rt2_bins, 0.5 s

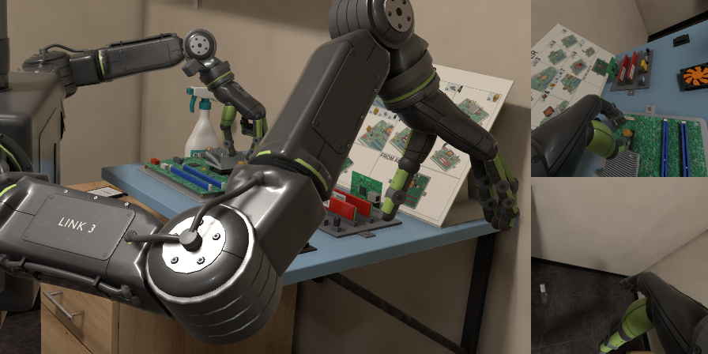R 538 -241 994, 0 0 -100, 100 0 0, 96, tips 15 -12 123, 21 106 124, 4 106 125, -13 107 122, -28 104 102. L 406 504 853, -1 -1 -100, -93 36 0, 21, tips 15 -28 124, 23 -65 126, 6 -64 125, -10 -41 65, -21 -39 59. Base. Camera 232 -997 1253, 14 95 -28, 99 -13 7

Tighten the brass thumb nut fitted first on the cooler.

0 128 128 128 128 128 128 0 128 128 128 128 128 128 128 128 128 128 128 128 128 128 128 124 136 141 127 129 182 199 128 128 128 128 128 128 128 128 128 128 129 129 128 128 128 128 128 128
